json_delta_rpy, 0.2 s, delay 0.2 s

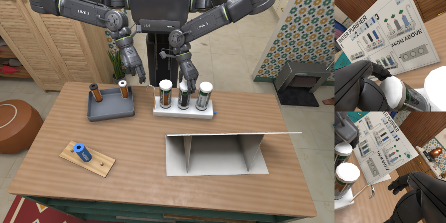R 447 -63 248, 0 0 -100, 82 57 0, 70, tips 13 -2 105, 20 80 106, 6 80 106, -8 34 55, -18 33 50. L 424 135 170, 0 -1 -100, -83 -55 0, 62, tips 13 -2 104, 20 -76 105, 5 -76 105, -8 -34 55, -18 -33 49. Base. Camera 1012 85 775, -59 -3 -80, -6 100 2

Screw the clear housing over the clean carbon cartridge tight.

{"right": {"position": {"x": 0.1, "y": 0.4, "z": 0.0}}, "left": {"position": {"x": 0.2, "y": 0.4, "z": 0.3}, "rotation": {"roll": 0.0, "pitch": -0.2, "yaw": 0.2}}}
